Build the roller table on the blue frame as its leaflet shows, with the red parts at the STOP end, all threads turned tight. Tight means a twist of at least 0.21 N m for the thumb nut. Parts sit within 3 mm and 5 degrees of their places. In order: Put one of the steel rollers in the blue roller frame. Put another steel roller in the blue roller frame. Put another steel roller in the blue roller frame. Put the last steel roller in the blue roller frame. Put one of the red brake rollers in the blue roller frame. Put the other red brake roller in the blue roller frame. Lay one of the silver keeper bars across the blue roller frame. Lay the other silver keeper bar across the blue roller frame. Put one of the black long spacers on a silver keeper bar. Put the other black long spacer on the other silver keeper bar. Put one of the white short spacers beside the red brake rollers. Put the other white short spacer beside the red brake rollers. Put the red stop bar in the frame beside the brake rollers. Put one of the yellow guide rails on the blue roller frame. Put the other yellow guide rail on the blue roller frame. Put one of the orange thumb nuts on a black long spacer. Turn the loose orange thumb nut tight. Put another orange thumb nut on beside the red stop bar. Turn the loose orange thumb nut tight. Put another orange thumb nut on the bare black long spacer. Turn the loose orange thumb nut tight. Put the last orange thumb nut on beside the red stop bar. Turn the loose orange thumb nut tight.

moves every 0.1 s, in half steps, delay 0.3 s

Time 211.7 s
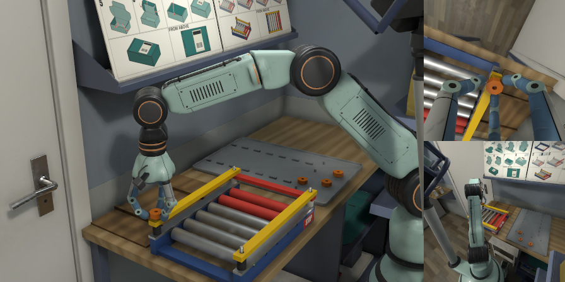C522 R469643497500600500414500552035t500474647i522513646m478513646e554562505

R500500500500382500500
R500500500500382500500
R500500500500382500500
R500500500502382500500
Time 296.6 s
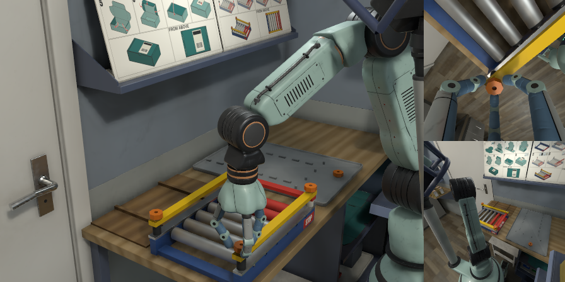C522 R516644464501600500599499486034t500475646i522512647m478513646e584542502

Rt500503499i496498498m505498498
Rt500505498i494496497m507497497
Rt500504499i496497498m505498498
R500500500500528500500t500506497i492496496m509496496
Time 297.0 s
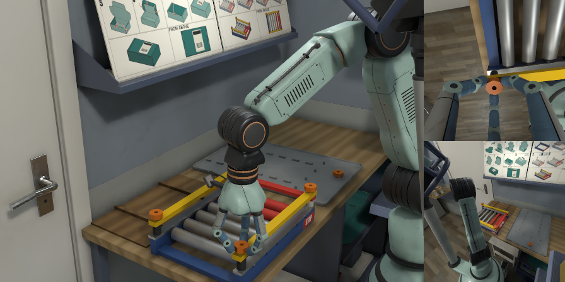C522 R516644464501600500596499528028t500477646i518511646m481510646e584542502

R500498500500574500500t500511495i486492493m514492493
R500498500500606500500t500515493i482490490m518489490
R500498500500616500500t500515493i481490489m519489489
R500498500500620500500t500517492i478489487m521488487
R500498500500620500500t500519491i476487485m523487485
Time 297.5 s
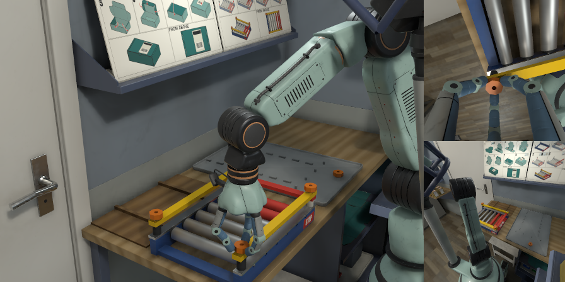C522 R516644464501600500600499493026t500478646i518510646m482510646e584543502

R500498502500618500500t500520490i475486484m524486484
R502498502500618500500
R502498500500618500500
R502498500500618500500
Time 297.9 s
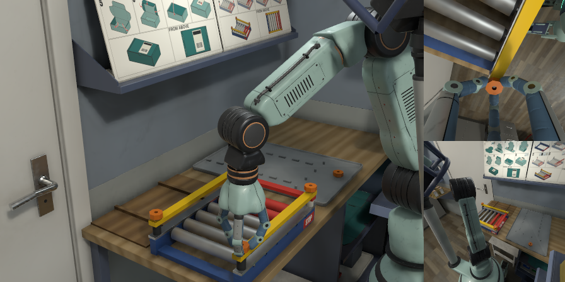C522 R516644464501600500557499418024t500479645i517510645m482509645e584542502

R502498500500618498500
R502498500500618498500
R502498500500620500500
R502498500500618500500
